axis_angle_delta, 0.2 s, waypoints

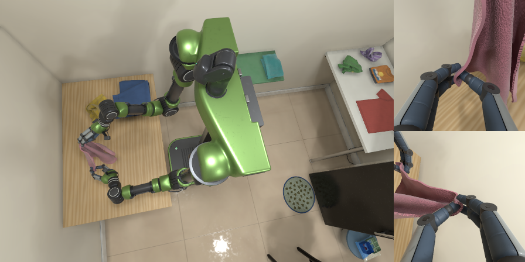R 634 -32 464, 83 50 -24, 21 13 97, 0, tips 0 -7 145, 12 3 146, -12 4 147. L 658 76 265, 80 -54 -25, -60 -70 -39, 0, tips 0 5 145, 12 -5 147, -12 -3 146. Base. Camera 204 294 1524, -14 -27 -95, -98 18 9

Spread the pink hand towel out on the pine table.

right position: 1.3 -1.6 -0.6; rotation: 0.00 0.01 1.00 4.0; gripper: 0.0; thumb: 0.0 3.1 -2.1; index: 0.0 -2.4 -1.4; middle: 0.0 -2.7 -1.6
left position: 1.5 3.2 3.5; rotation: 0.83 -0.47 -0.30 18.7; thumb: 0.0 -3.1 -2.2; index: 0.0 2.7 -1.6; middle: 0.0 2.4 -1.4
base: 0.0 -0.1 0.0
